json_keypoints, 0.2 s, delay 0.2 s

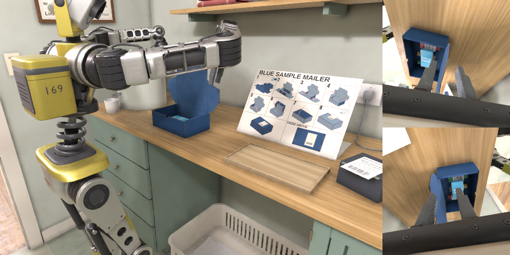R 523 -155 1101, -1 29 -96, -100 -6 0, 36. L 565 197 1092, -4 -34 -94, 100 -2 -3, 36. Base. Camera -281 -837 1304, 65 67 -36, 71 -70 -2
{"right": {"points": [524.8, -189.7, 1216.1, 551.1, -153.4, 1101.4, 495.1, -156.7, 1101.2]}, "left": {"points": [569.4, 238.1, 1204.8, 593.0, 196.5, 1091.3, 537.2, 197.9, 1092.9]}, "base": [0.0, 0.0, 0.000]}

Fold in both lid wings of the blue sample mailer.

{"right": {"points": [559.6, -197.8, 1205.2, 585.2, -157.1, 1091.7, 529.0, -156.4, 1093.2]}, "left": {"points": [569.7, 238.6, 1204.4, 593.3, 196.9, 1090.9, 537.5, 198.3, 1092.5]}}
